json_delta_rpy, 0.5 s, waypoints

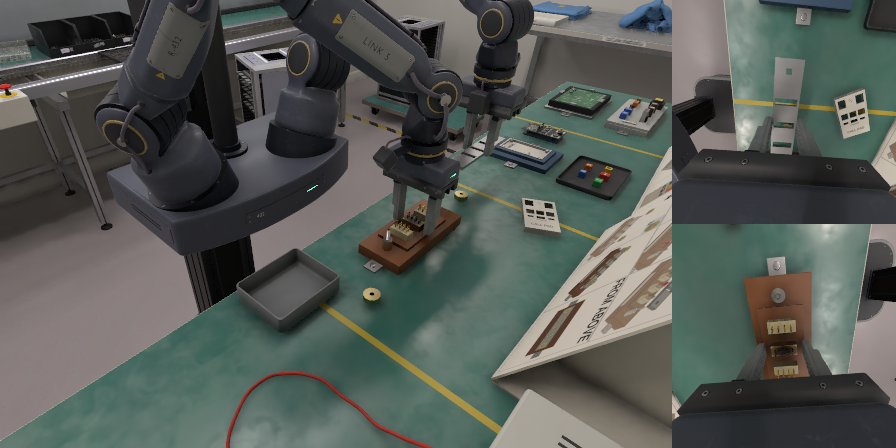R 437 49 41, 0 0 -100, -100 1 0, 52. L 428 269 97, 0 0 -100, 100 -1 0, 33. Base. Camera 741 -479 461, -55 60 -59, 74 68 0

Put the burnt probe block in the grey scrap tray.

{"right": {"position": {"x": -0.5, "y": 0.0, "z": 0.4}, "grip": 0.23}, "left": {"position": {"x": -0.1, "y": 0.0, "z": 0.2}, "rotation": {"roll": 0.0, "pitch": -0.1, "yaw": 0.0}, "grip": 0.18}, "base": {"forward": 0.0, "left": -0.1, "turn_left": 0.0}}
